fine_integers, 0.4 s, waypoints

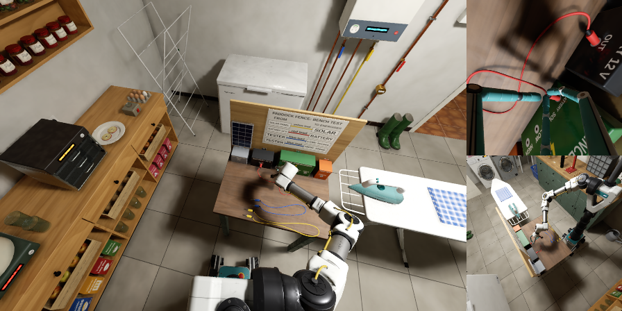R 694 -296 846, 43 -8 -90, 88 -16 44, 11, tips 0 -13 167, 8 8 199, -6 8 199. Base. Camera 49 -6 2002, 56 4 -83, 6 -100 -1
69421,-29644,84561,21166,17723,4096,1068,0,-1306,16704,820,848,19899,-624,828,19912,0,0,0

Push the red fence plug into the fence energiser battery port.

69479,-29631,84673,21149,17725,4113,3500,0,-1321,16712,2206,1579,19870,-2312,1652,19820,-6,-8,1
